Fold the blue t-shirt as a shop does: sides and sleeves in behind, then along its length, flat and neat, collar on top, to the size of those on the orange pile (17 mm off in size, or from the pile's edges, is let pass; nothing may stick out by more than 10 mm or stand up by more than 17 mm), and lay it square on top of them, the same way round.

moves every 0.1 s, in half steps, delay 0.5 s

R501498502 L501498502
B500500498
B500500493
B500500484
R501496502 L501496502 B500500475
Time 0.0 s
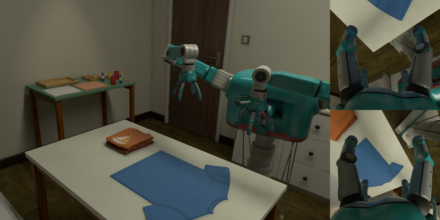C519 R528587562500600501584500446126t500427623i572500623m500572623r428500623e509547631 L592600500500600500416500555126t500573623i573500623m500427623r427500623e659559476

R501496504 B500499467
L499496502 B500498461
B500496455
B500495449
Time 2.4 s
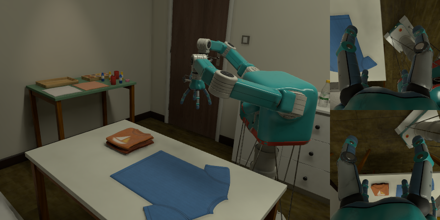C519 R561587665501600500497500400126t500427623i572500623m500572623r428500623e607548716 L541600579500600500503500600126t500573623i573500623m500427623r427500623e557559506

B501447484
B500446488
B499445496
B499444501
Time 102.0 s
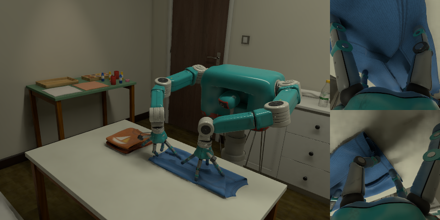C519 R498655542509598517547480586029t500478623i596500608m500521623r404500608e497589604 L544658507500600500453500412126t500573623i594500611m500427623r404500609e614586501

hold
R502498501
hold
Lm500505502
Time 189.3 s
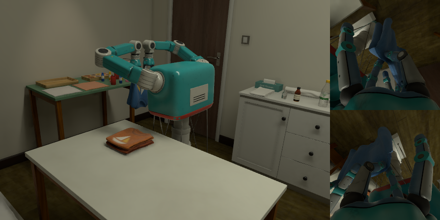C519 R471597722500600500592500460000t500494622i576500622m500506627r424500622e524552771 L450597699500600500408500539002t500508622i579500621m500493624r415500618e409556641

B449436476
B442437476
B438438476
B434439477
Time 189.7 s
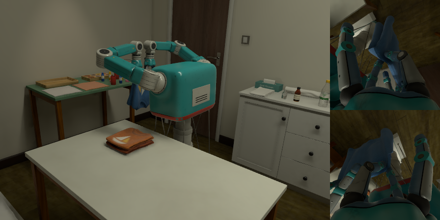C519 R475597717500600500592500461000t500494622i576500622m500506627r424500622e528552767 L454597695500600500408501539002t500508622i579500621m500493624r415500618e414556636

B432440477
B434441477
B437443477
B441444477
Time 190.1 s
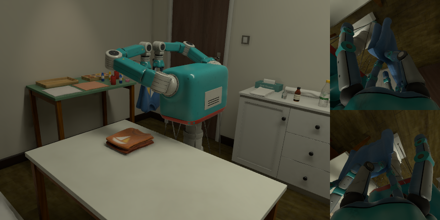C519 R492597703500600500592500461000t500494622i576500622m500506627r424500622e545552753 L471597681500600500408500539002t500508622i579500621m500493624r415500618e430556622

B448444477
B456445477
B465446477
B476446477
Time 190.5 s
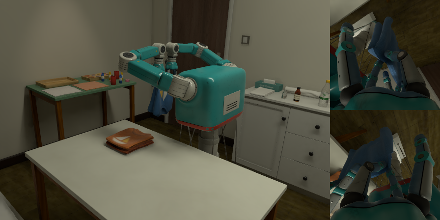C519 R511597687500600501592500461000t500494622i576500622m500506627r424500622e566552735 L490597664500600500408500539002t500508622i579500621m500493624r415500618e452556603

B487446477
B495446478
B499446484
B501445502
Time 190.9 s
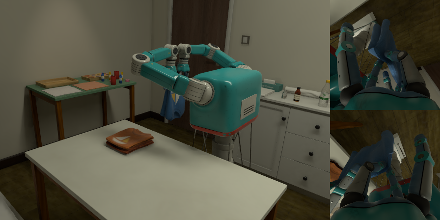C519 R531596670500600501592500461000t500494622i576500622m500506627r424500622e583552720 L510597647500600500408500538002t500508622i579500621m500493624r415500618e469556589

R501498498 L501496498 B502443529
B501444540
L500496494 B500446530
B501449522
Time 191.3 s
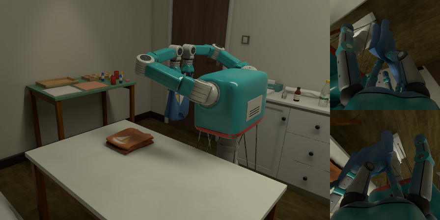C519 R536596666500600501592500460000t500494622i576500622m500506627r424500622e590552716 L515597644500600500408500539002t500508622i579500621m500493624r415500618e473556587

B503449537
R499498498 B503449560
R498496491 L498496493 B502451575
B500454567
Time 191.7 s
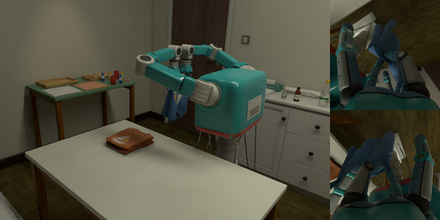C519 R533597665500600500593500463000t500494623i576500622m500506627r424500622e583552716 L513597642500600500407500536002t500508622i579500621m500493624r415500618e474556580

B500457565
L502500501 B500459571
B500461583
B499465580
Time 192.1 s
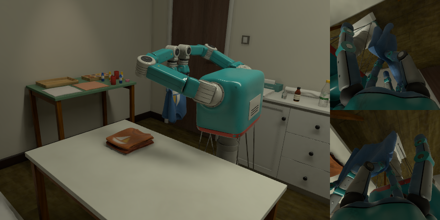C519 R526597660500600500596500473000t500494623i576500622m500506627r424500622e572552716 L509597635500600500403500526002t500508622i579500621m500493624r415500618e476556571

L502496501 B500469576
B501472577
R498498499 B501474586
B502477587
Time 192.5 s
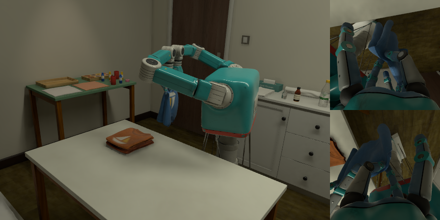C519 R516597648500600500600500492000t500494623i576500622m500506626r424500622e550552712 L504597620500600500400500507002t500508622i579500621m500493624r415500618e484556551

B503481582
R499498502 B503484585
L501498498 B504487588
B505490584
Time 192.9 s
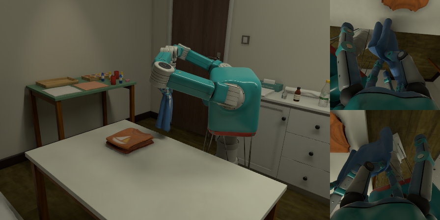C519 R507596631500600500599500515000t500494623i576500622m500506626r424500622e525552701 L502597601500600500401500484002t500508622i579500621m500493624r415500618e498556529

B506493583
B506496581
B507499579
B508502574
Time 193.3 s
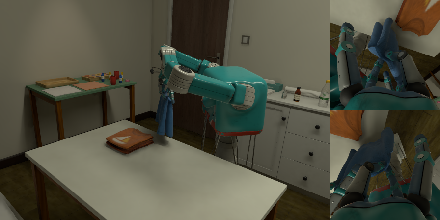C519 R502597610500600500592500540000t500494623i576500622m500506626r424500622e501552683 L504597580500600500409500460002t500508622i579500621m500493624r415500618e519556510

R500498500 L498498499 B507504572
B507507567
B507509559
B506512550
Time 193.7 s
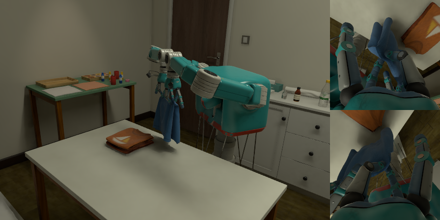C519 R501596590500600500579500561000t500494623i576500622m500506626r424500622e483552660 L511597561500600500421500439002t500508622i579500621m500493624r415500618e542556496

B505514545
B504516537
B503518531
B501520526
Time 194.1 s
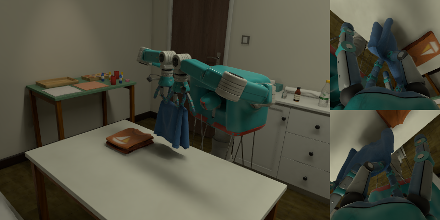C519 R504596571499600500564500577000t500494623i576500622m500506626r424500622e470552636 L520597545500600500437500423002t500508622i579500621m500493624r415500618e564556489

B500521522
B499522519
B499523515
B499524512
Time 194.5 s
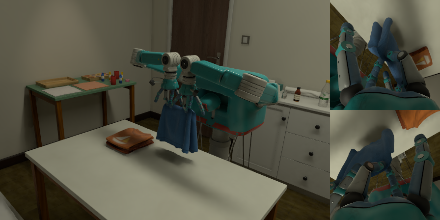C519 R507596558499600500551500586000t500494623i576500622m500506626r424500622e464552616 L527597534500600500450500413002t500508622i579500621m500493624r415500618e580556486

R501498502
hold
hold
hold
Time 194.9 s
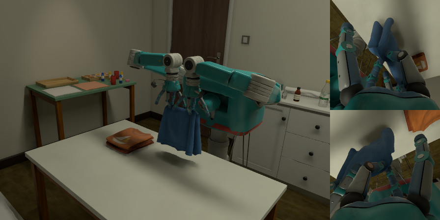C519 R509597552500600500545500590000t500494623i576500622m500506626r424500622e462552607 L530597530500600500456500410002t500508622i579500621m500493624r415500618e586556486

B500500500
hold
hold
hold
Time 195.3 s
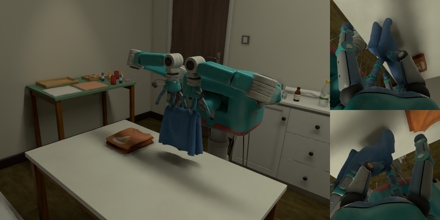C519 R509596551499600500543500590000t500494623i576500622m500506626r424500622e462552606 L531597529500600500457500410002t500508622i579500621m500493624r415500618e588556486

hold
hold
hold
hold
